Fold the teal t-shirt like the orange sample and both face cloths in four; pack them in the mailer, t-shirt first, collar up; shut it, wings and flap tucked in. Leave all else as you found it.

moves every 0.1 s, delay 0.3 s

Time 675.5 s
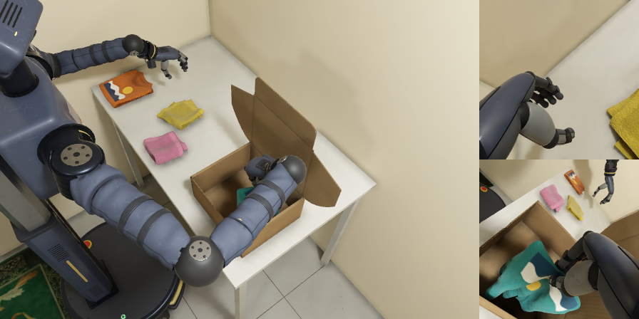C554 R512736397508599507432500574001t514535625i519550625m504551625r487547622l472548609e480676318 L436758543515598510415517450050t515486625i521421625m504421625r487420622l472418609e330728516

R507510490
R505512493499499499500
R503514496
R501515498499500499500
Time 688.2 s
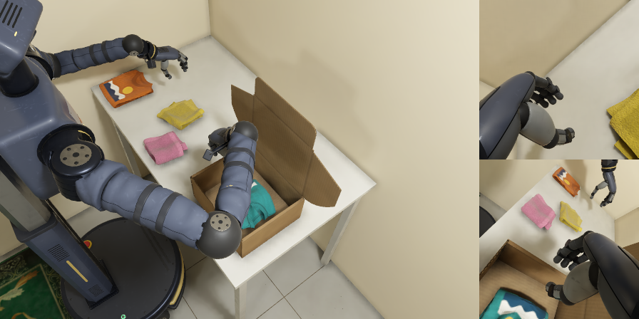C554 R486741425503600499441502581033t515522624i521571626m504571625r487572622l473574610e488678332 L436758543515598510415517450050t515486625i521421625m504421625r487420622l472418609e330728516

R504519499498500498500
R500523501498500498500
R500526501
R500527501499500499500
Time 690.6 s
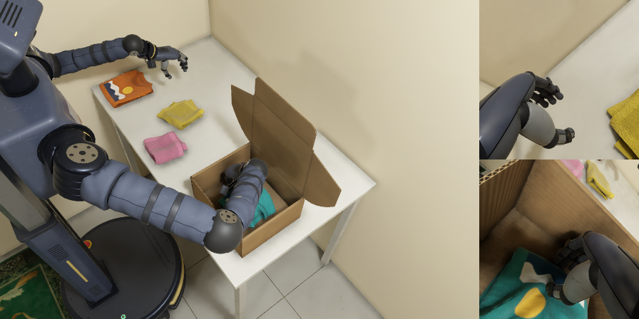C554 R496781421509599494442510581033t515522624i521571626m504571625r487572622l473574610e489693341 L436758543515598510415517450050t515486625i521421625m504421625r487420622l472418609e330728516

hold
R500500499t500505500i500493500m500495500r500494500l500496500
R501500498
R501500498t500505500i500493499m500495500r500494500l500496500
Rt500505500i500493499m500495500r500494500l500495500
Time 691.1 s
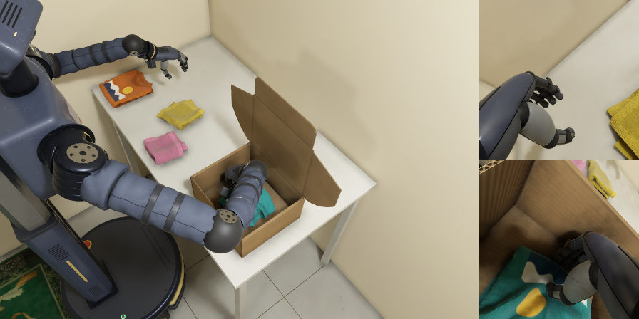C554 R496782421509599494442510581034t515522624i521571626m504571625r487572622l473573610e489693341 L436758543515598510415517450050t515486625i521421625m504421625r487420622l472418609e330728516

R501500499t500505500i500494500m500495500r500494500l500495500
R501500498t500505500m500495500r500494500l500494500
Rt500505500i500495500m500495500r500494500l500494500
R501500499t500506500i500494500m500495500r500494500l500494500
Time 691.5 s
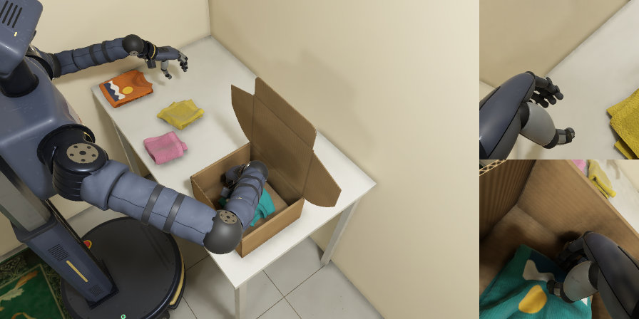C554 R497782421509599494442510581022t515526625i521563625m504565625r487564622l472569610e489693341 L436758543515598510415517450050t515486625i521421625m504421625r487420622l472418609e330728516

R501500499t500506500i500494500m500495500r500494499l500494500
R501501498t500507500i500494500m500495500r500494499l500494500
Rt500507499i500493499m500495500r500494500l500494500
Rt500508499i500493498m500495500r500495500l500494500
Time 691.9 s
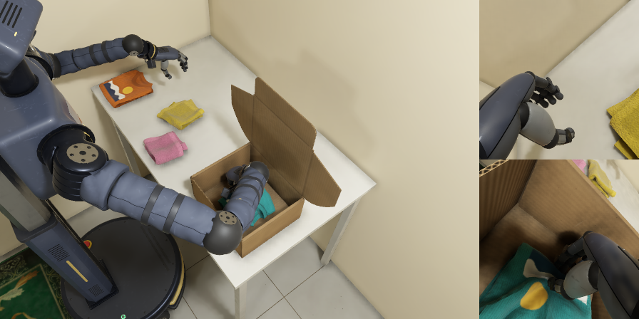C554 R497782420509599494442510581010t515532625i521555626m504558625r487556622l472560610e489693340 L436758543515598510415517450050t515486625i521421625m504421625r487420622l472418609e330728516

Rt500509499m500494500r501495500l500494499
Rt500504499m500494500
Rt501509498i500496499m500498499
Rt501517495i499491497m501495497
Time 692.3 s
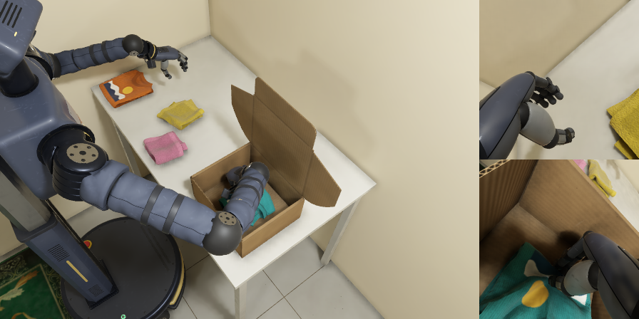C554 R497782420509599494442510581002t515535626i521551626m504553626r487549622l472553610e488693340 L436758543515598510415518450050t515486625i521421625m504421625r487420622l472418609e330728516

Rt502525491i498488495m501494496
Rt502527490i498486494m501493496
hold
Rt503526490
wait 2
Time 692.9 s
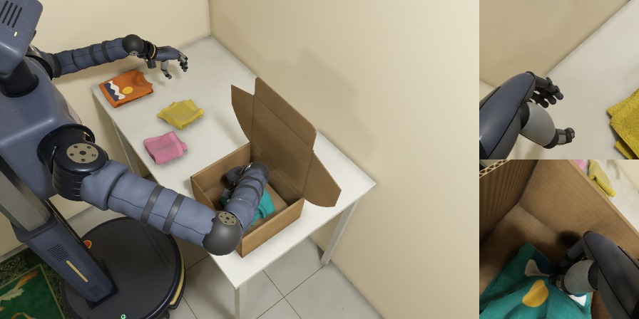C554 R497782420509599494442510581000t515536626i520551626m504551626r488547622l472550609e488693340 L436758543515598510415517450050t515486625i521421625m504421625r487420622l472418609e330728516

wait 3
R501495499
R501489498
R502485498501499500500
R502483497e500491494
R502481496e500489493
R503480495501499501500e499490492
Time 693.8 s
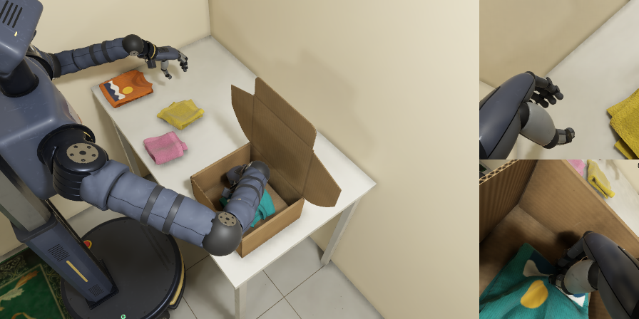C554 R498780419509599494442510581000t515536626i521551626m504551626r488547622l472550609e488692339 L436758543515598510415517450050t515486625i521421625m504421625r487420622l472418609e330728516

R504479494
R504478493501499501500
R505477492
R505476492500499501500
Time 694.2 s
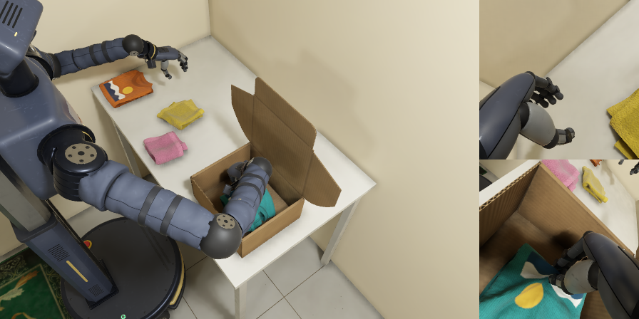C554 R499772418509600495440509580000t515536626i521551626m504551626r488547622l472550609e488688336 L436758543515598509415517450050t515486625i521421625m504421625r487420622l472418609e330728516

R506476491500499501500
R507476490501499501500
R507476489501499501500
R508475489501498501500
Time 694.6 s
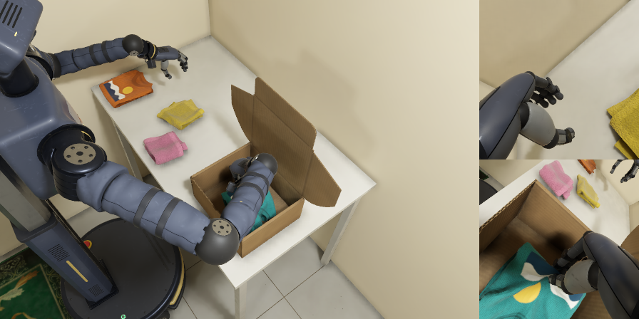C554 R500763415508600496440508579000t515536626i521551626m504551626r488547622l472550609e487684331 L436758543515598510415517450050t515486625i521421625m504421625r487420622l472418609e330728516

R508475489
R508476489501499501500
R507476489e497490493
R508476488501500501500
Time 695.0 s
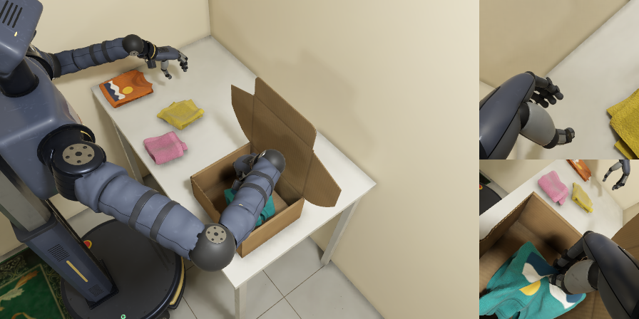C554 R503753410507600498438506578000t515536626i521551626m504551626r488547622l472550609e485681326 L436758543515598510415517450050t515486625i521421625m504421625r487420622l472418609e330728516

R508477488501500501500
R507478489501499501500
R507478490501499501500
R507479491501500501500
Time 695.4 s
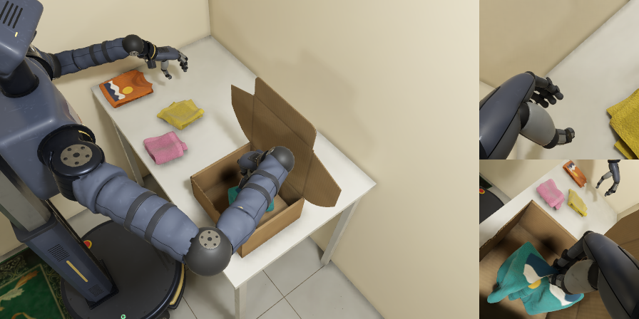C554 R507741405505600500437503577000t515536626i521551626m504551626r488547622l472550609e483677323 L436758543515598509415517450050t515486625i521421625m504421625r487420622l472418609e330728516

R506480491501500501500
R505481492
R504482494
R504484495
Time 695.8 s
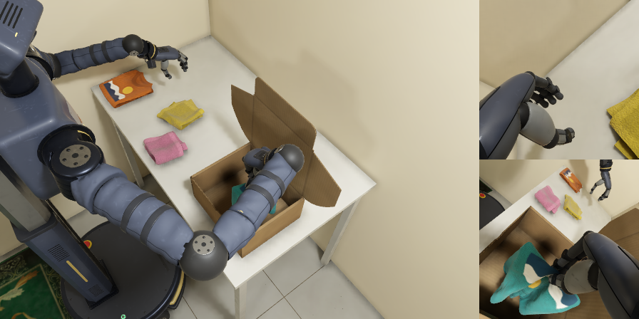C554 R510731400504600502436501577000t515536626i521551626m504551626r488547622l472550609e481675320 L436758543515598510415517450050t515486625i521421625m504421625r487420622l472418609e330728516

R504485495
R503487495
R501493497
hold
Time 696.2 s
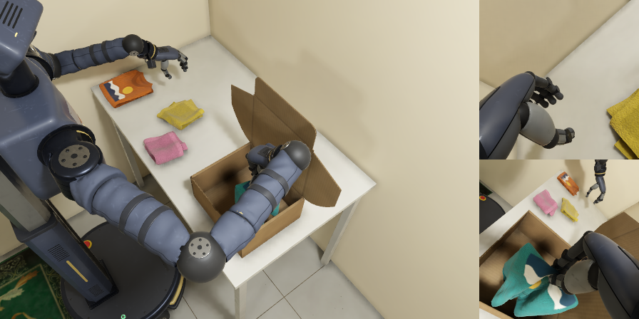C554 R512724398503600502436500577000t515536625i521551626m504551626r488547622l472550609e481674319 L436758543515598510415517450050t515486625i521421625m504421625r487420622l472418609e330728516

hold
hold
hold
hold
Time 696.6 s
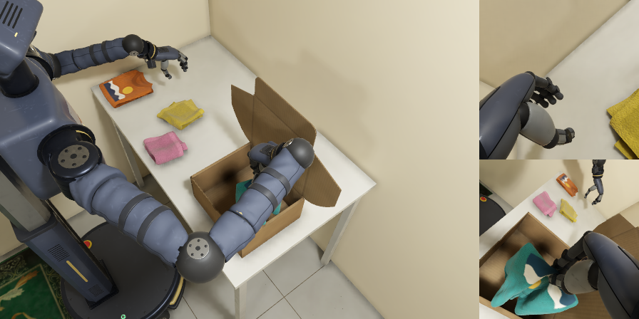C554 R513720396503600502436500577000t515536625i521551626m504551626r488547622l472550609e480673319 L436758543515598510415517450050t515486625i521421625m504421625r487420622l472418609e330728516

hold
hold
hold
hold
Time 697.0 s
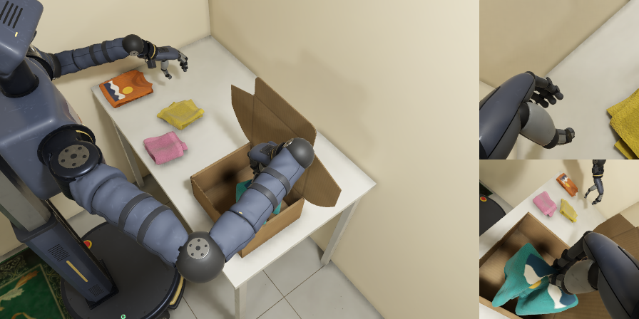C554 R513720396503600502436500577000t515536625i521551626m504551626r488547622l472550609e480673319 L436758543515598510415517450050t515486625i521421625m504421625r487420622l472418609e330728516

hold
R500499500
hold
hold
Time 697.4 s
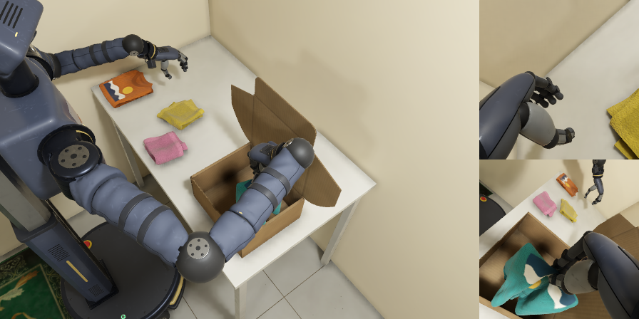C554 R513720396503600502436500577000t515536625i521551626m504551626r488547622l472550609e480673319 L436758543515598510415517450050t515486625i521421625m504421625r487420622l472418609e330728516

hold
hold
hold
hold
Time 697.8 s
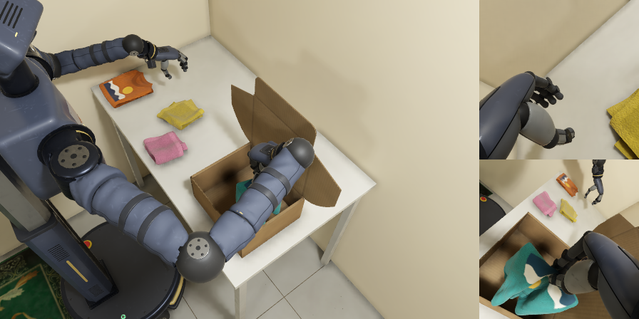C554 R513720396503600502436500577000t515536625i521551626m504551626r488547622l472550609e480673319 L436758543515598510415517450050t515486625i521421625m504421625r487420622l472418609e330728516

R498500503500499500500
R496500506
R495500507500498500500
R495501506
R496501504500499500500
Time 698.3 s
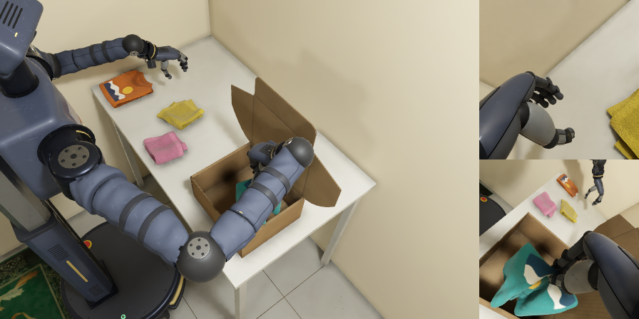C554 R513720397503600502436500577000t515536625i521551626m504551626r488547622l472550609e481673319 L436758543515598510415517450050t515486625i521421625m504421625r487420622l472418609e330728516

R498502503500499500500
R500505501
R501508499
R501509498
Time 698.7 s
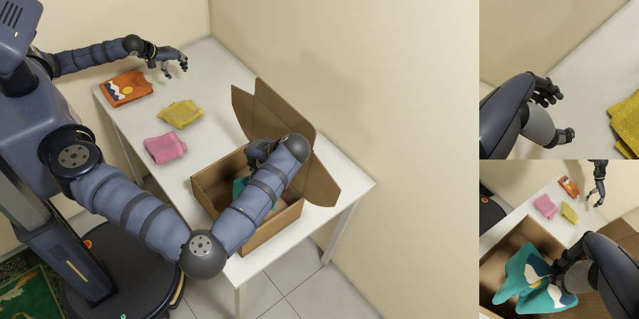C554 R511721399503600502434500575000t515536625i521551626m504551626r488547622l472550609e481673320 L436758543515598510415517450050t515486625i521421625m504421625r487420622l472418609e330728516

R501509497
R502506497
R503503496e500497499
R504502493
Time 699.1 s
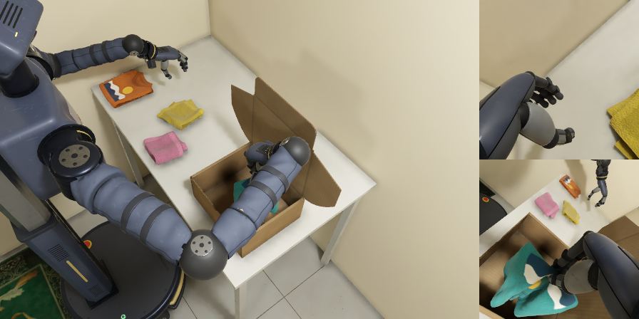C554 R511724399503600502434500575000t515536625i521551626m504551626r488547622l472550609e481674320 L436758543515598510415517450050t515486625i521421625m504421625r487420622l472418609e330728516

R506501491
R507501489
R509500488
R509501488
